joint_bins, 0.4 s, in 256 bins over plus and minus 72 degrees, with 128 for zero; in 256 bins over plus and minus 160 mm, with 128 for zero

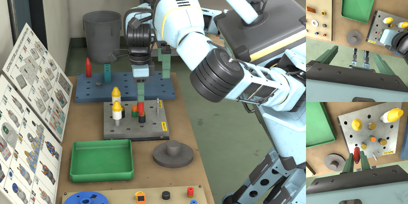R joints 127 9 -88 90 -78 94 -99, 460 27 115, 0 0 -100, 1 -100 0, 20. L joints 143 37 -78 105 -59 110 -104, 400 164 281, 0 0 -100, 0 -100 0, 110. Torso joints 416. Base. Camera 541 1476 855, -7 -88 -46, -100 9 0

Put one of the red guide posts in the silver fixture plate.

123 127 125 130 123 124 130 0 128 128 128 128 128 128 128 255 128 128 128 128
